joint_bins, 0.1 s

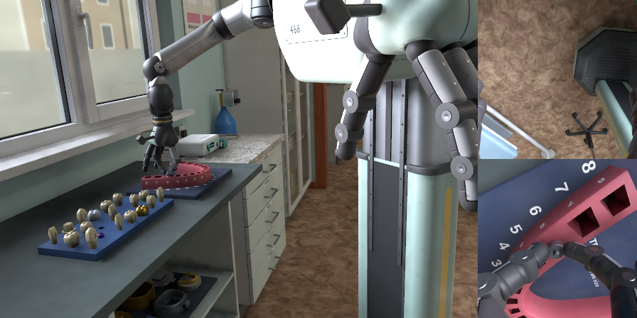R joints 96 99 -123 109 -65 -13 163, 298 -556 72, 1 -5 -100, 43 -90 5, 11, tips 0 -16 145, 23 82 144, 0 12 146, -23 80 145. L joints 1 129 -10 130 -57 24 -136, 353 433 312, 0 0 -100, 0 -100 0, 126, tips 0 76 145, 23 -74 147, 0 -74 147, -23 -74 147. Torso joints 790. Base. Camera 613 668 403, -41 -88 -24, -90 43 -7

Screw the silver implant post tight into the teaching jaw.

127 129 129 129 128 128 119 0 128 125 129 128 128 128 128 132 130 128 128 128 128 128 128 128 128 128 128 255 128 128 128 128 128 128 128 128 128 128 128 128 128 128 128 128
